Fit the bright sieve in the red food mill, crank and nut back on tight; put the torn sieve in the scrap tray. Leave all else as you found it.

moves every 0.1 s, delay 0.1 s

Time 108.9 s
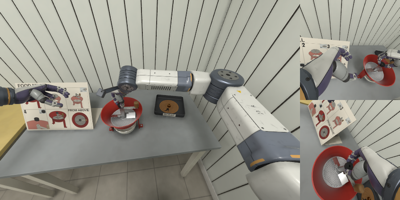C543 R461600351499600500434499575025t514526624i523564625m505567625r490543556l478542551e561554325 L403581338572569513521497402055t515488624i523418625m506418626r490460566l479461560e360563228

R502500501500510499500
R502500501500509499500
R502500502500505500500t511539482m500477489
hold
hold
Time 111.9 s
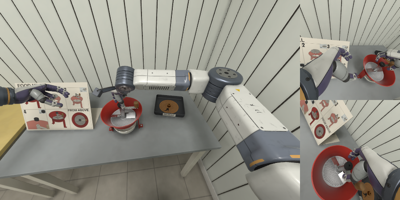C543 R461600351500600500442500582061t515509624i524584625m506585626r490540566l479539560e559552325 L403580338572569513521497402055t515488624i523418625m506418626r490460566l479461560e360563227

R500498500
R500492500
R501483500
R505471500500501502500
R511464500498502504500
R526468499495503508500
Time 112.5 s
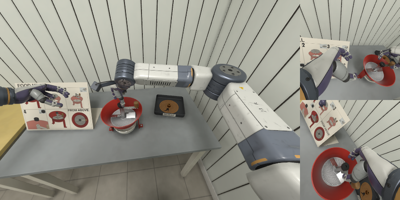C543 R462591351498600500443499582061t515509624i524584625m506585626r490540566l479539560e560549325 L403580338572569513521497402055t515488624i523418625m506418626r490460566l479461560e360563227

R539479499493504512500e549502493
R547488499492505515500e561509488
R548492499491506515500 Le500500500
R547494498490506515500
R545493498491505514500
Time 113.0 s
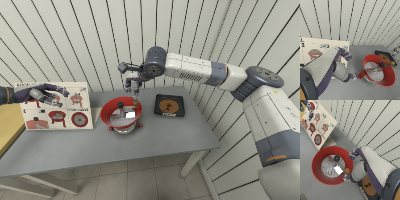C543 R480582350477597488450498586061t515509624i524584625m506585626r490540566l479539560e582550321 L403580338572569514521497402055t515488624i523418625m506418626r490460566l479461560e360563227

R544495498492505514500
R539495499493504512500
R530497499494503509500
R519498499496502506500
R508499499497501503500
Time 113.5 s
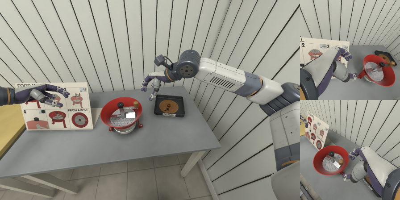C543 R498580349457588480456499590061t515509624i524584625m506585626r490540566l479539560e605557310 L403580338572569513521497402055t515488624i523418625m506418626r490460566l479461560e360563227

R502499500499501501500
hold
R500500501500500500500
hold
hold
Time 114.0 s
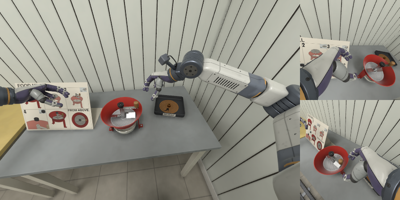C543 R500580349455587479457500590061t515509624i524584625m506585626r490540566l479539560e608558308 L403580338572569513521497402055t515488624i523418625m506418626r490460566l479461560e360563227

hold
hold
hold
hold
hold
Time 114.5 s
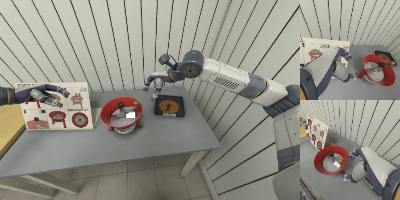C543 R499580349455587479457500590061t515509624i524584625m506585626r490540566l479539560e608558308 L403580338572569513521497402055t515488624i523418625m506418626r490460566l479461560e360563227

hold
hold
hold
hold
hold
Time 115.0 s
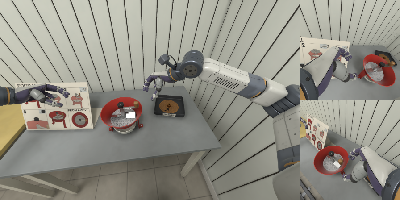C543 R499580349455587479457500590061t515509624i524584625m506585626r490540566l479539560e608558308 L403580338572569513521497402055t515488624i523418625m506418626r490460566l479461560e360563227

done
